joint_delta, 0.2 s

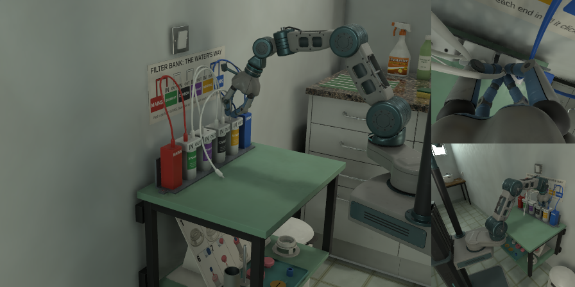R joints 24 -40 26 81 -11 49 125, 710 131 170, 34 23 -91, -10 -95 -28, 6, tips 0 -16 156, 17 0 157, 0 9 156, -8 0 155. Torso joints 526. Camera -655 1367 719, 72 -61 -34, -65 -76 1

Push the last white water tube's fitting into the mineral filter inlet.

R501500504504500493499494t500525484i461499470m500465471r533500474
